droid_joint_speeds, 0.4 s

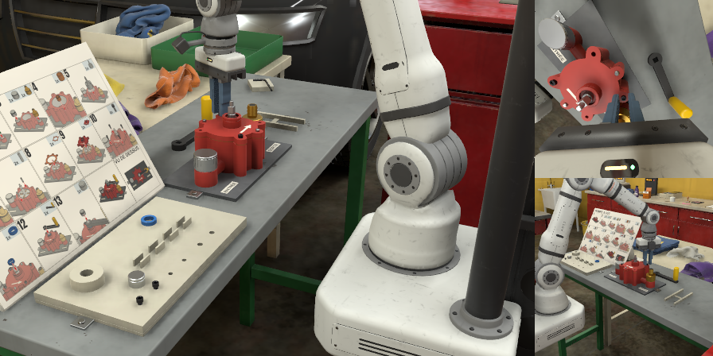R joints 20 16 109 0 56 -84, 505 -158 84, 0 1 -100, 90 -44 -1, 16. Torso joints 441. Camera -94 989 558, 35 -83 -44, -92 -40 1

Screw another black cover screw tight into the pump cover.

[-0.01, 0.00, -0.01, -0.02, 0.01, -2.08, 0.86, 0.000]
